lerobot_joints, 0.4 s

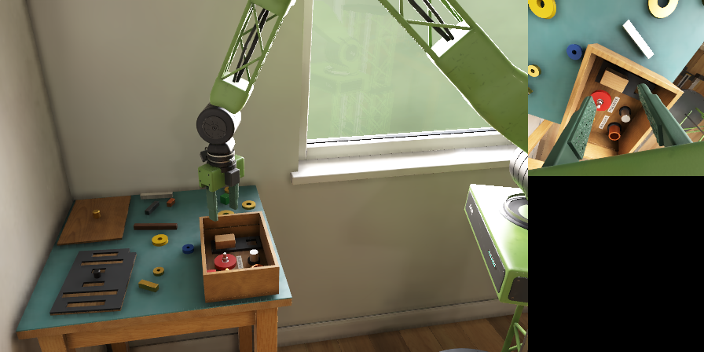R joints -4 42 114 0 24 32, 787 54 111, 0 0 -100, -47 -88 0, 60. Torso joints 669. Base. Camera 494 939 681, 19 -87 -45, -98 -21 0
{"j1.pos": -4.2, "j2.pos": 41.9, "j3.pos": 113.6, "j4.pos": 0.1, "j5.pos": 24.4, "j6.pos": 32.1, "grip.pos": 58, "t1.pos": 668.8, "forward.pos": 0.0, "left.pos": 0.0, "turn_left.pos": 0.0}

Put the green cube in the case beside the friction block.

{"j1.pos": 2.9, "j2.pos": 43.5, "j3.pos": 110.1, "j4.pos": -0.1, "j5.pos": 26.3, "j6.pos": 25.2, "grip.pos": 34, "t1.pos": 668.8, "forward.pos": 0.0, "left.pos": 0.1, "turn_left.pos": 0.0}
